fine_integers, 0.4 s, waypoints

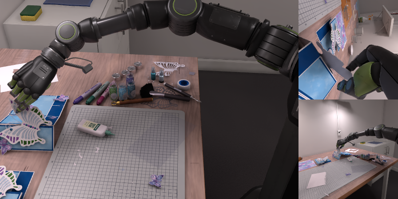R 599 -534 123, 51 -40 -76, 73 66 14, 15, tips 16 30 113, 18 71 113, 6 50 70, -12 46 63, -26 44 57. Camera 780 186 676, -50 -59 -63, -76 65 0
59855,-53403,12317,10500,22077,-2018,1477,1644,2974,11342,1795,7141,11307,624,5002,7009,-1212,4600,6323,-2608,4373,5726

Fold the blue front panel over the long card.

59021,-52509,13011,10500,22079,-2016,1625,1647,2887,11356,1824,7266,11362,624,5003,7025,-1215,4583,6368,-2607,4379,5710
